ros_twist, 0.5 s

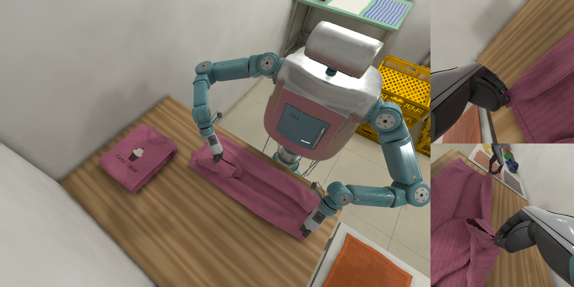R 438 -244 972, 0 0 -100, 45 89 0, 0, tips 15 43 123, 21 57 125, 4 53 123. L 441 232 883, 0 1 -100, -100 5 0, 2, tips 16 -41 122, 21 -57 124, 4 -59 124. Base. Camera 859 75 1864, -44 -34 -83, -61 79 0

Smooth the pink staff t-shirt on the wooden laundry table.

right_twist: {linear: {x: 0.116, y: -0.004, z: 0.020}, angular: {x: 0.00, y: 0.00, z: -0.22}}
right_gripper: {position: 0.000}
right_thumb: {thumb_x: 0.000, thumb_y: 0.000, thumb_z: 0.000}
right_index: {index_x: 0.000, index_y: 0.000, index_z: 0.000}
right_middle: {middle_x: 0.000, middle_y: 0.000, middle_z: 0.000}
left_twist: {linear: {x: 0.045, y: 0.000, z: -0.003}, angular: {x: 0.00, y: 0.14, z: 0.00}}
left_gripper: {position: 0.000}
left_thumb: {thumb_x: 0.000, thumb_y: 0.000, thumb_z: 0.000}
left_index: {index_x: 0.000, index_y: 0.000, index_z: 0.000}
left_middle: {middle_x: 0.000, middle_y: 0.000, middle_z: 0.000}
cmd_vel: {linear: {x: 0.000, y: 0.000}, angular: {z: 0.000}}
